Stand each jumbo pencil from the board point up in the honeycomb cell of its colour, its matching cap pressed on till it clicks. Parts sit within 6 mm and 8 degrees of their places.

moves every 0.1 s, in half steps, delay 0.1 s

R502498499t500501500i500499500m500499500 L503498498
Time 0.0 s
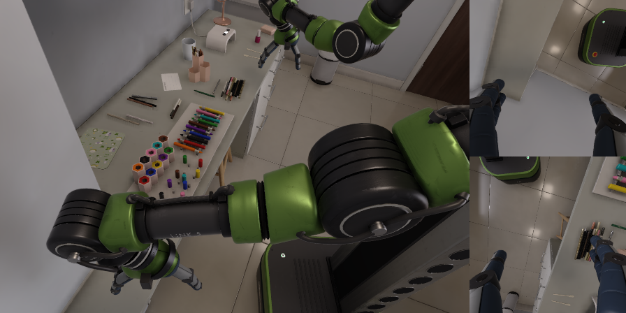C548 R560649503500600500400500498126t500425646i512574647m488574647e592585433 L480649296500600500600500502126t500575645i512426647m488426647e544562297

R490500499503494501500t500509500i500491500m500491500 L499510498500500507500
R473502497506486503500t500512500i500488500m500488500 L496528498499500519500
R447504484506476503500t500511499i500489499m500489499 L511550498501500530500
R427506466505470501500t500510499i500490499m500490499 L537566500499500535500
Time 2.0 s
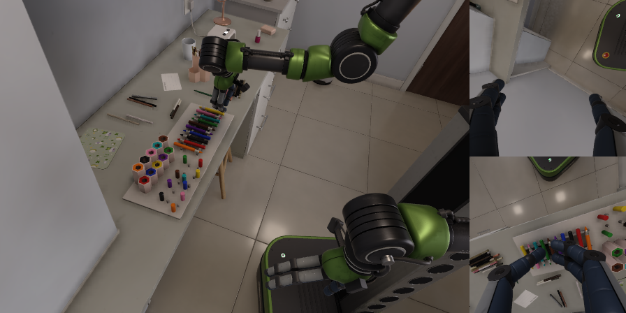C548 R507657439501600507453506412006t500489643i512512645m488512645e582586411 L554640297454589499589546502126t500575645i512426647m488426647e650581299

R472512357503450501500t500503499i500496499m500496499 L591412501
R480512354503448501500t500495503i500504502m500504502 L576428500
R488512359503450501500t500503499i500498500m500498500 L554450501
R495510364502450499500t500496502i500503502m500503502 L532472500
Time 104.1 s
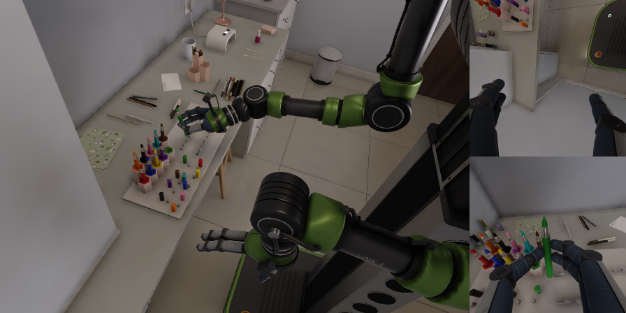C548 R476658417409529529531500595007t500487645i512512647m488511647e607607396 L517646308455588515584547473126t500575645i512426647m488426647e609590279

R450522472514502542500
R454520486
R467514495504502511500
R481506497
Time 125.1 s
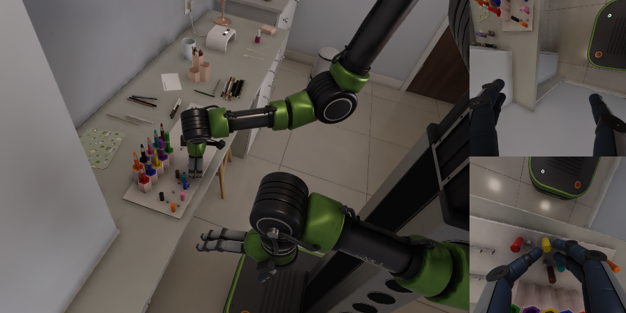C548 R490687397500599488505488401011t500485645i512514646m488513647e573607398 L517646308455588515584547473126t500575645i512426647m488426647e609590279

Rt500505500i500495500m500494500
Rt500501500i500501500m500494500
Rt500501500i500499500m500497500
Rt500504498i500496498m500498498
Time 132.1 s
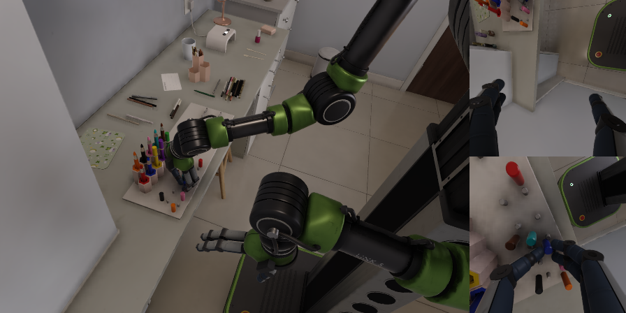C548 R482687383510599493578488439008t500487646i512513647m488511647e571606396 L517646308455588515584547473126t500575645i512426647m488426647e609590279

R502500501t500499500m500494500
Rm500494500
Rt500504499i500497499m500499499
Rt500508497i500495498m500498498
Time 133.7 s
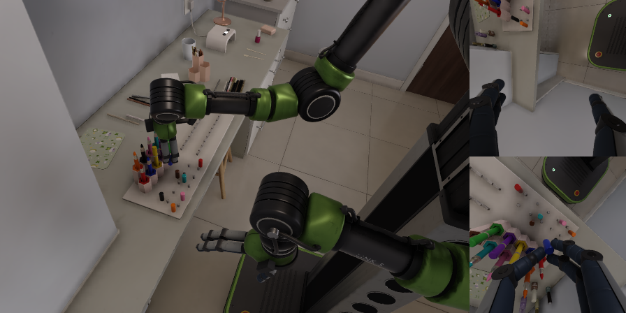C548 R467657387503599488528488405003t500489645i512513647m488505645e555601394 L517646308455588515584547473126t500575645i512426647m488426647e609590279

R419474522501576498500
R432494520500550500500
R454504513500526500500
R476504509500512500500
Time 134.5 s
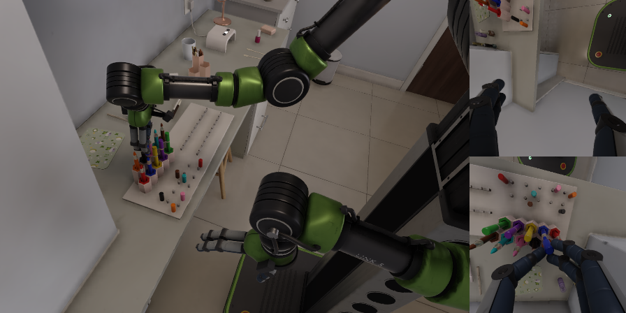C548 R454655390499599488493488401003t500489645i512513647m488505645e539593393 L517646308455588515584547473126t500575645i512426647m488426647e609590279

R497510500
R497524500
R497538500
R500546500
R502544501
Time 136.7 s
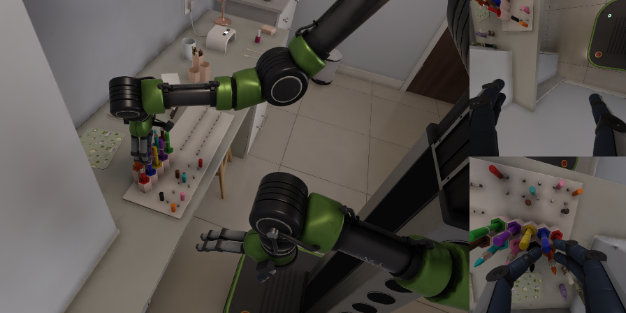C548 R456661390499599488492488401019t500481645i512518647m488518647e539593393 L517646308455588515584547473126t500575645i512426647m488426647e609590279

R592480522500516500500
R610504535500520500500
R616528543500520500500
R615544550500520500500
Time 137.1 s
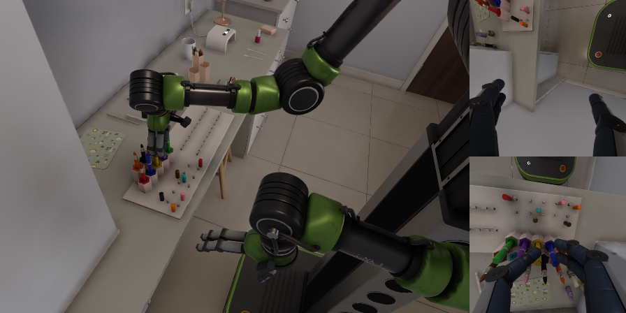C548 R470661394498599488483488402020t500481645i512518647m488518646e554601396 L517646308455588515584547473126t500575645i512426647m488426647e609590279

R610558554500520500500
R603568555500518500500
R589576554500518500500
R572578552500516500500
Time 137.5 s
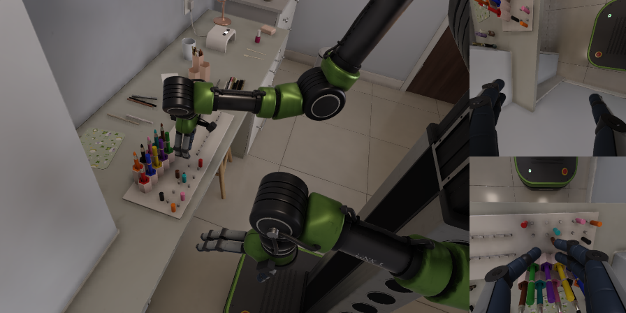C548 R485670402496599488474488404020t500481645i512518647m488518646e569606399 L517646308455588515584547473126t500575645i512426647m488426647e609590279

R547572544
R525560535
R510540522
hold
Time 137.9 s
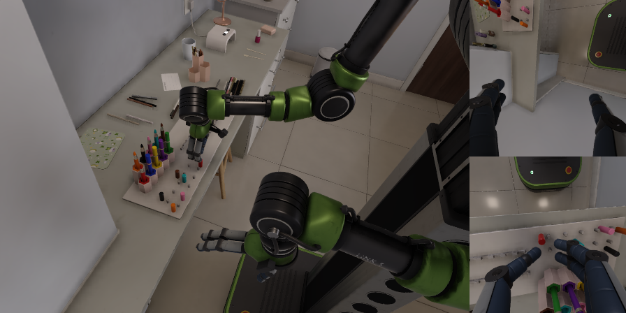C548 R491680408496599488469488406020t500481645i512518647m488518646e573607400 L517646308455588515584547473126t500575645i512426647m488426647e609590279

hold
hold
hold
hold
R503516500
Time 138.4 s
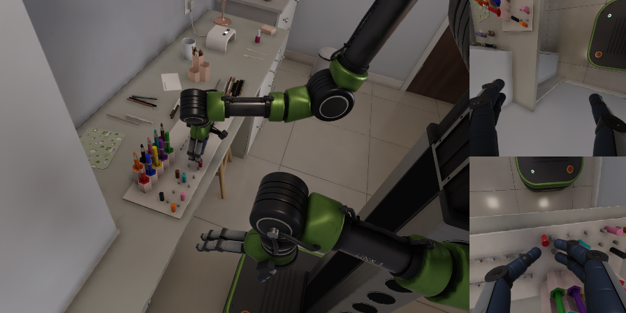C548 R491681409496599488469488406020t500481645i512518647m488518646e572607400 L517646308455588515584547473126t500575645i512426647m488426647e609590279

R504530501
R504536501
R503532503t500504500i500495500m500496500
R502520501t500505500
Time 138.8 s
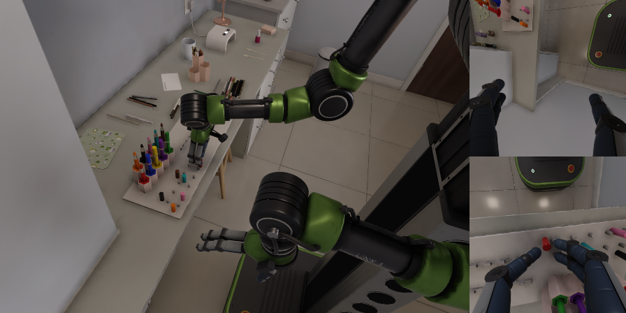C548 R491686409496599488469488406018t500482645i512517647m488517646e572606400 L517646308455588515584547473126t500575645i512426647m488426647e609590279

R502512501t500505500i500494500m500496500
Rt500505500i500494500m500495500
Rt500505500i500494500
Rt500499500i500499499m500495500
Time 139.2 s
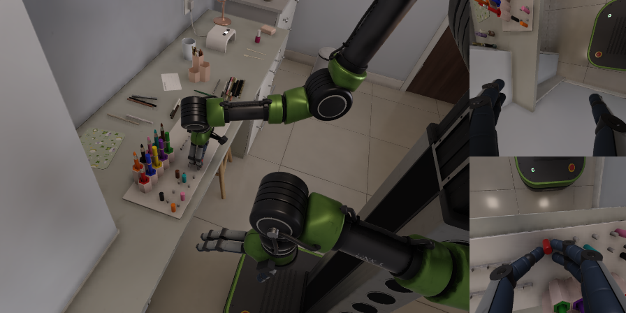C548 R491687409496599488469488406008t500487646i512512648m488512646e571606400 L517646308455588515584547473126t500575645i512426647m488426647e609590279

Rt500499500i500500499m500495500
Rm500495500
Rm500495500
Rt500504498i500497499m500499499
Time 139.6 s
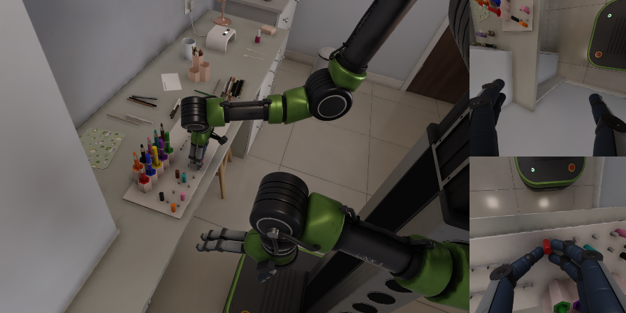C548 R491687409496599488469488406006t500486646i512513647m488506647e571606400 L517646308455588515584547473126t500575645i512426647m488426647e609590279

Rt500507497i500494498m500498498
R501496498t500506498
R500480497
R497456497t500503499i500494498
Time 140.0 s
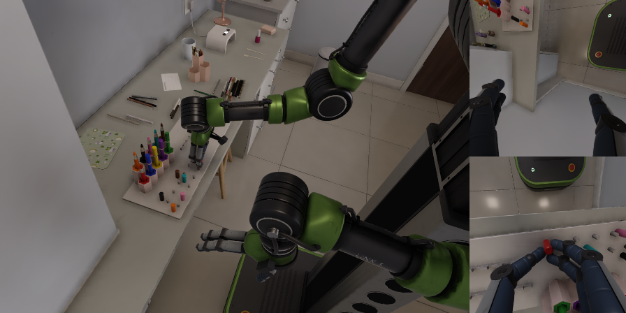C548 R491686409496599488469488406003t500489645i512513647m488504645e571606400 L517646308455588515584547473126t500575645i512426647m488426647e609590279

R487424491500498500500
R473400482500494500500
R455386469500490500500
R437384456500484500500
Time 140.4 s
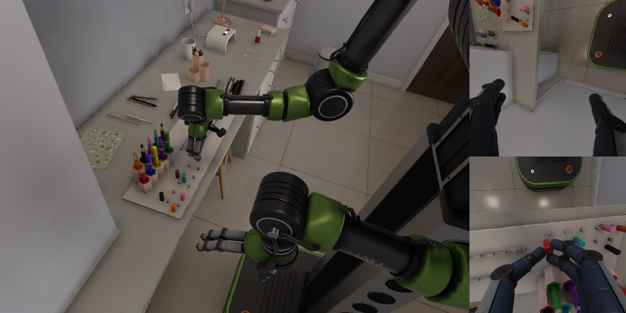C548 R488674407496599488471488405003t500489645i512513647m488504645e571606400 L517646308455588514584547473126t500575645i512426647m488426647e609590279

R418392445500480500500
R405404436498478499500
R392422429498478499500
R384438423498478499500
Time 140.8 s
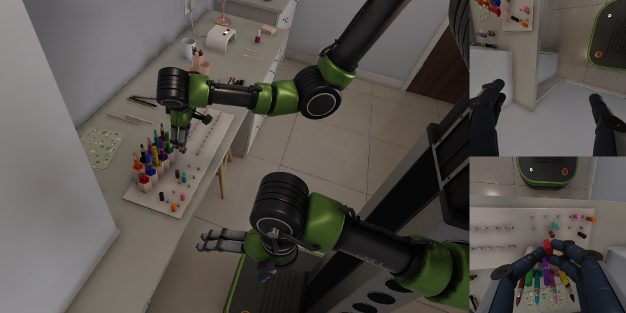C548 R472658396498599488483488402003t500489645i512513647m488504645e558603397 L517646308455588514584547473126t500575645i512426647m488426647e609590279

R383458421500480500500
R387474423500482500500
R403492434
R426502448
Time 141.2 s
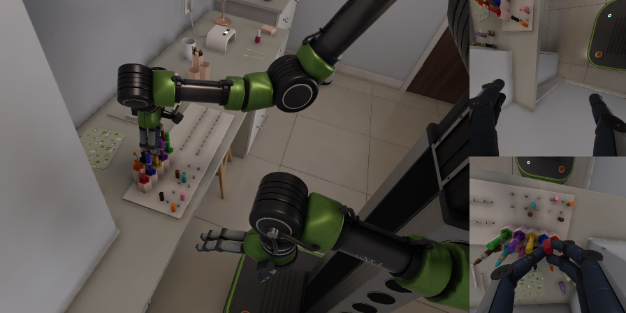C548 R455654385500599488492488401003t500489645i512513647m488504645e540594392 L517646308455588514584547473126t500575645i512426647m488426647e609590279

R454504468
R478502483500498503500
hold
hold
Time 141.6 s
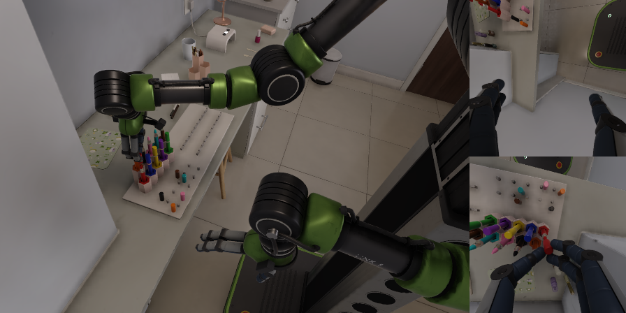C548 R451655382499599488493488401003t500489645i512513647m488504645e534589389 L517646308455588515584547473126t500575645i512426647m488426647e609590279

hold
R502500501
R502502501
R500512503t500503499i500493497
R500524503
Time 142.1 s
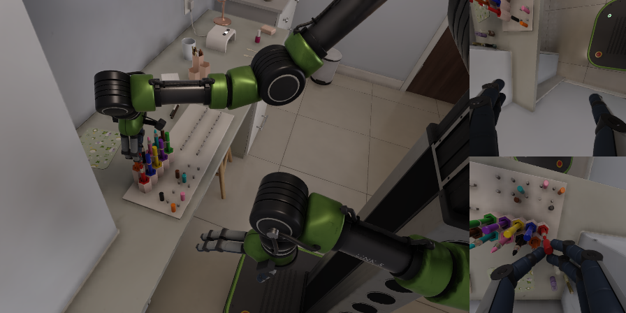C548 R451655382499599488493488401003t500489645i512512647m488504645e534589389 L517646308455588515584547473126t500575645i512426647m488426647e609590279

R500538503498500499500
R502546501
R503546500
R504538501t500502499i500495498
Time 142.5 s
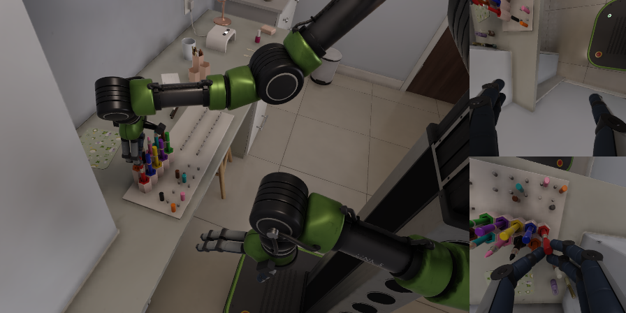C548 R450661382500599488493488401003t500488645i512512646m488504645e532588389 L517646308455588515584547473126t500575645i512426647m488426647e609590279

R504524501t500501500i500498500
Rt500499500i500501500m500501500
R502504501t500498500i500502500m500503500
Rt500497500i500503500m500504500
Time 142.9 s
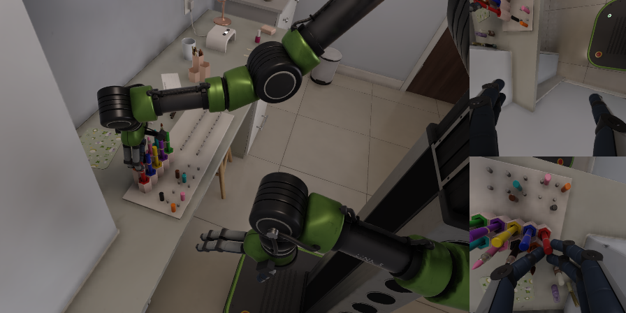C548 R451665382500599488493488401005t500487645i512513647m488505645e532587389 L517646308455588515584547473126t500575645i512426647m488426647e609590279

Rt500496500i500503500m500504500
Rt500498500m500505501
Rt500499500i500501500m500506501
Rt500499500m500506501
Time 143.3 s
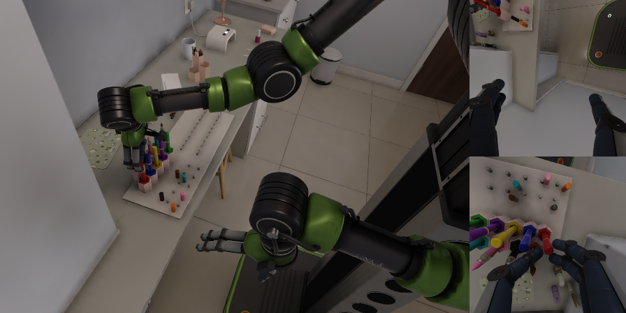C548 R451665382500599488493488401012t500484645i512516647m488510645e532587389 L517646308455588515584547473126t500575645i512426647m488426647e609590279

Rm500505501
hold
hold
R508482497
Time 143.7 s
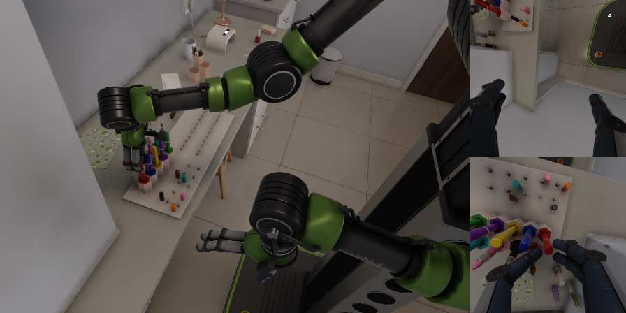C548 R451665382500599488493488401016t500483645i512516647m488515646e532587389 L517646308455588515584547473126t500575645i512426647m488426647e609590279

R515466495504502498500t500498500i500502500m500503500
R531460498512506489500
R547466504521512482500
R568492520524518479500
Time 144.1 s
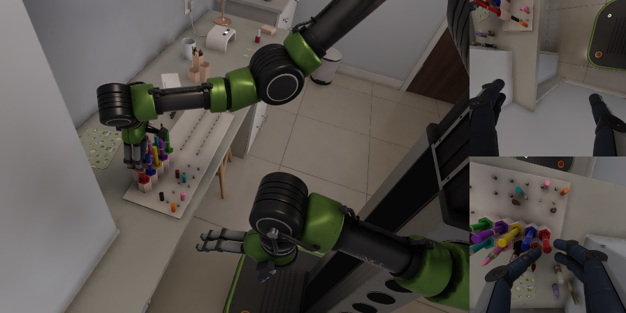C548 R454660382503600492490492401020t500481645i512518647m488518646e534588388 L517646308455588515584547473126t500575645i512426647m488426647e609590279

R583516533523524483500
R592546546510526495500
R591568553496526507500
R580582557484524518500 L503498503
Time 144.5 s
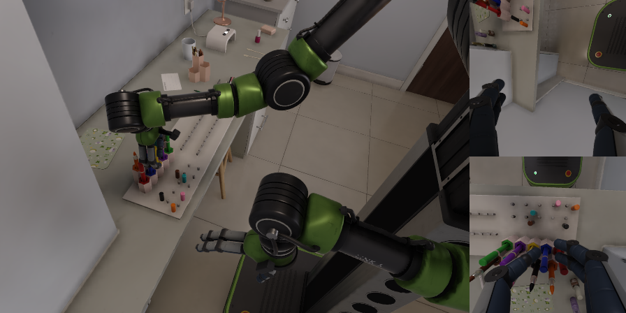C548 R466665388508600499477501403020t500481645i512518647m488518646e541594390 L517646308455588515584547473126t500575645i512426647m488426647e609590279

R563588552479520521500
R538582541481514518500
R519572527
R505548515
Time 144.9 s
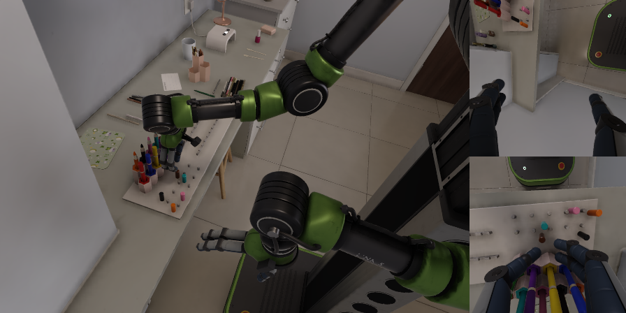C548 R474679395497599489469489406020t500481645i512518647m488518646e552600396 L517646308455588514584547473126t500575645i512426647m488426647e609590279

hold
hold
R502502501
R502500501499500502500
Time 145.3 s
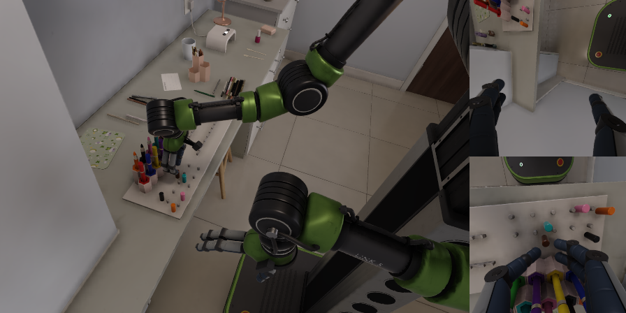C548 R474681395497599488469488406020t500481645i512518647m488518646e552600396 L517646308455588515584547473126t500575645i512426647m488426647e609590279

hold
hold
R503514500
R503528500502500501500
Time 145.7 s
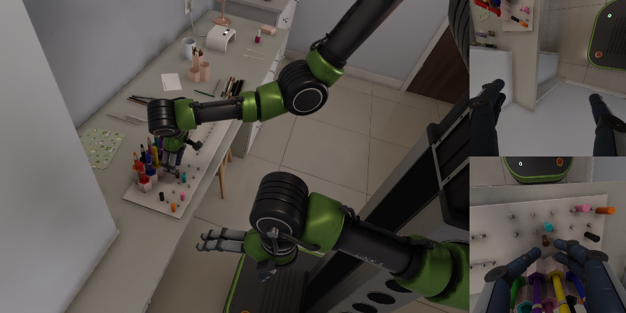C548 R474682396496599488469487406020t500481645i512518647m488518646e552600396 L517646308455588515584547473126t500575645i512426647m488426647e609590279

R503534500
R501530498t500504500i500495500m500497500
R501520498t500505500m500496500
R501512498i500494500
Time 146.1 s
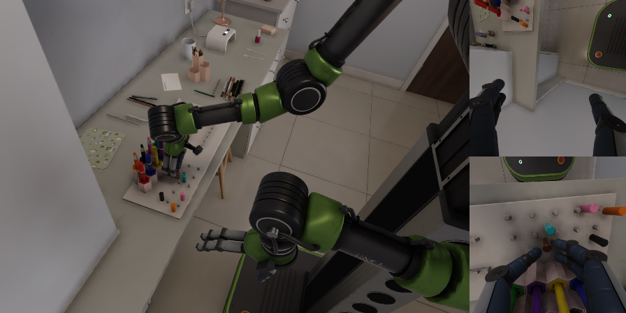C548 R474687395496599489469488406015t500484645i512515647m488516646e551600396 L517646308455588515584547473126t500575645i512426647m488426647e609590279

Rt500505500i500494499m500496500
Rt500505500i500494499m500496500
R502500501t500499500i500499500m500496500
Rt500499500m500496501
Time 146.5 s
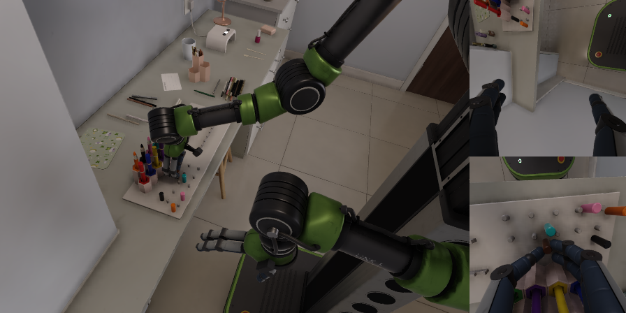C548 R474687395496599489469488406009t500486646i512512647m488511646e550599396 L517646308455588515584547473126t500575645i512426647m488426647e609590279

Rm500496501
Rm500495500
Rt500501499i500498499m500499499
Rt500505498i500496498m500498498
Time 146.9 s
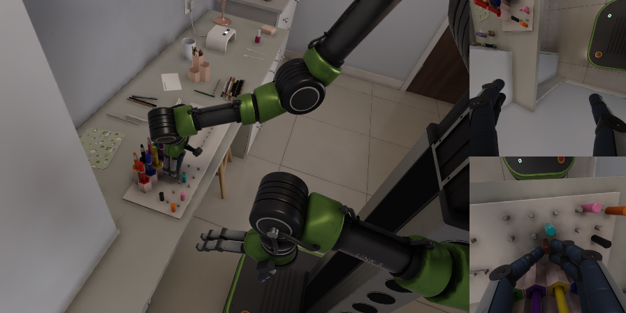C548 R474688395496599489469488406007t500486646i512512647m488507647e550599396 L517646308455588515584547473126t500575645i512426647m488426647e609590279

R503496500t500506498i500495498m500497498
R502478501
R502454501
R498420509i500494498
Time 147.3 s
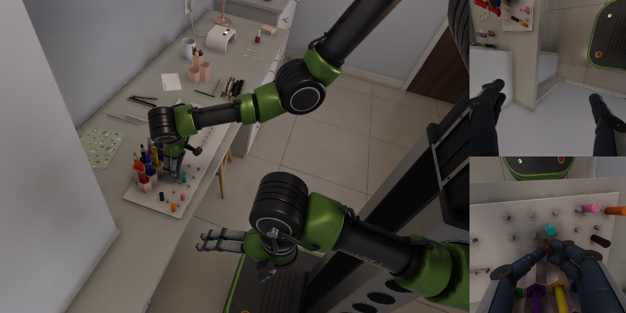C548 R474684396496599489469488406003t500488645i512512647m488505645e551600396 L517646308455588515584547473126t500575645i512426647m488426647e609590279

R494390516500498500500
R486370528500494500500
R481362540500492500500
R470364556500490500500
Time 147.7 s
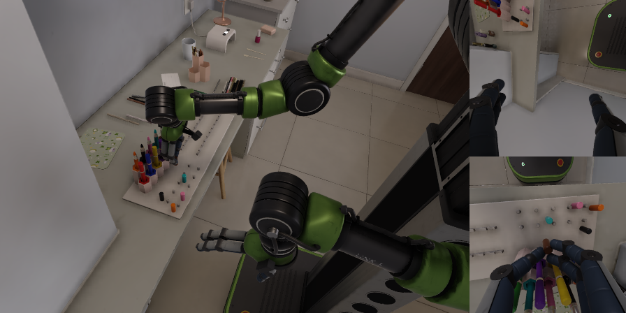C548 R472668399496599489471488405003t500488645i512512647m488505645e554601397 L517646308455588515584547473126t500575645i512426647m488426647e609590279

R461372572500488500500
R449394588500486500500
R446422599500486500500
R448456593500488500500
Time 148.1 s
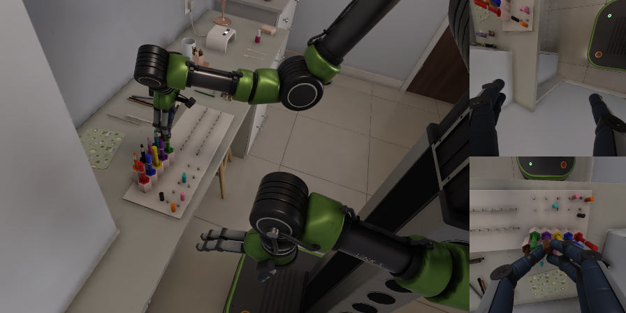C548 R465651411497599488478487403003t500488645i512512647m488505645e549599401 L517646308455588515584547473126t500575645i512426647m488426647e609590279

R459484578
R474498551
hold
hold
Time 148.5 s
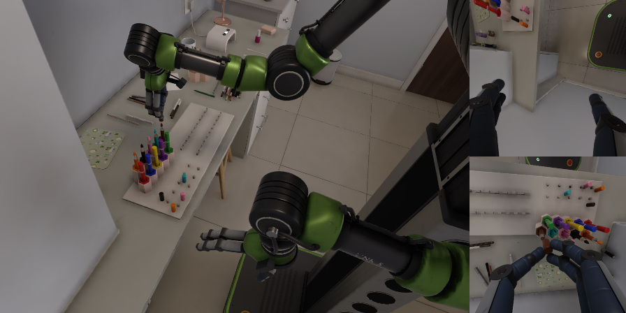C548 R459649421498599488481487403003t500488645i512512647m488505645e543596404 L517646308455588514584547473126t500575645i512426647m488426647e609590279

hold
hold
hold
R502510501
R502524501
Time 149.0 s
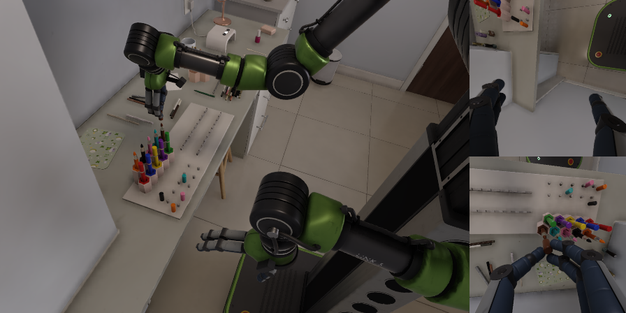C548 R459649421497599488481488403003t500488645i512512647m488505645e543596404 L517646308455588515584547473126t500575645i512426647m488426647e609590279

R502538501
R502544501
R502544501
R502538501500500500500t500502499i500495498
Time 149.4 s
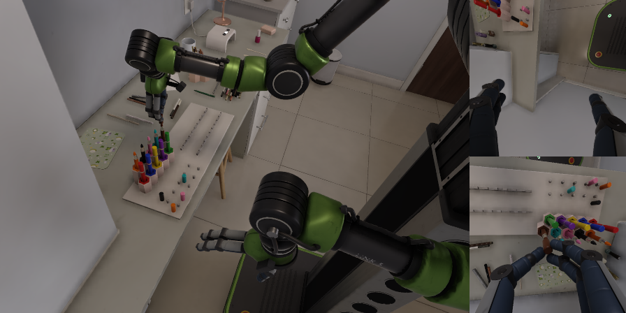C548 R459655421497599488481488403003t500488645i512512647m488505645e543596404 L517646308455588515584547473126t500575645i512426647m488426647e609590279

R502526501t500501500i500498500
Rt500499500i500501500m500501500
Rt500498500i500502500m500503500
Rt500497500i500503500m500504500
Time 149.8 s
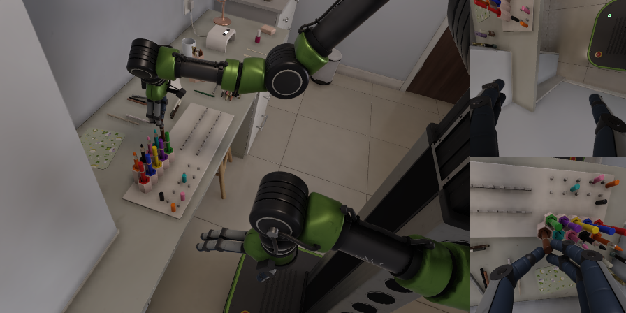C548 R459659421498599488481488403005t500487645i512513647m488505645e543595404 L517646308455588515584547473126t500575645i512426647m488426647e609590279

Rt500497500i500503500m500504500
Rm500506501
Rm500506501
Rm500506501
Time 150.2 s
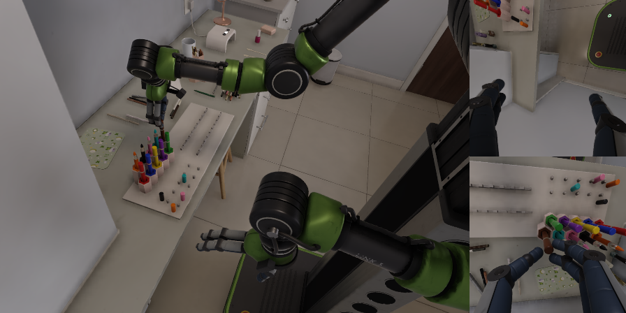C548 R459659421497599488481488403013t500484645i512516647m488511645e543595404 L517646308455588515584547473126t500575645i512426647m488426647e609590279

Rt500499500m500504501
hold
hold
R510482495
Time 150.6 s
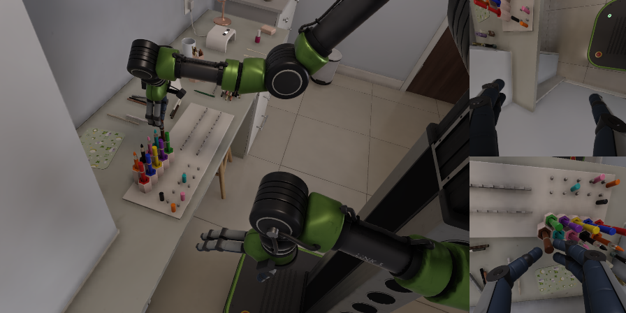C548 R459659421497599488481488403016t500483645i512516647m488515646e543595404 L517646308455588515584547473126t500575645i512426647m488426647e609590279

R522468487t500498500i500502499m500503500
R544466464
R565482440
R578514417i500501500
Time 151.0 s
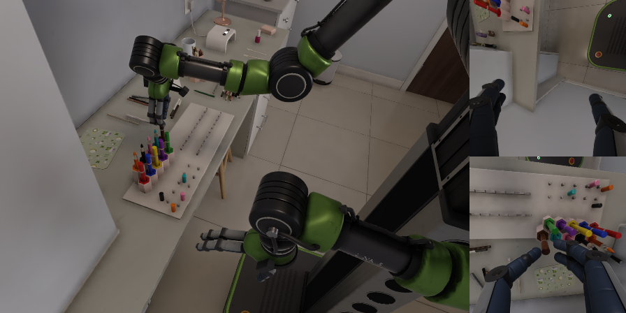C548 R465655416497599488481488403020t500481645i512518646m488518646e548598403 L517646308455588514584547473126t500575645i512426647m488426647e609590279

R580542405
R576570401
R567588405
R555598413
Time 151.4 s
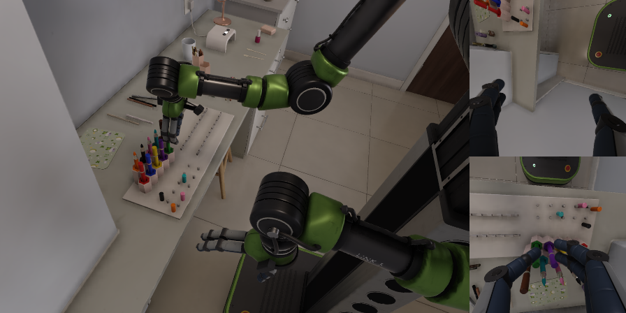C548 R475663403497599488481488403020t500481645i512518646m488518646e559603399 L517646308455588515584547473126t500575645i512426647m488426647e609590279

R543602423
R524594442
R511578460
R503550479
